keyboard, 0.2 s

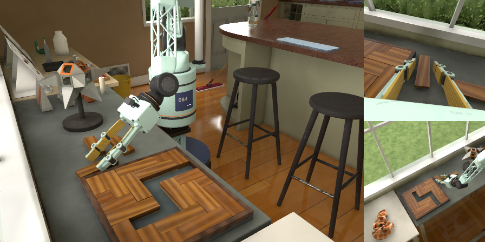R -282 541 834, -63 55 -56, -66 0 75, 64. Base. Camera 581, -1 44 90, 100 2 0

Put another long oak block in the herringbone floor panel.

> x30
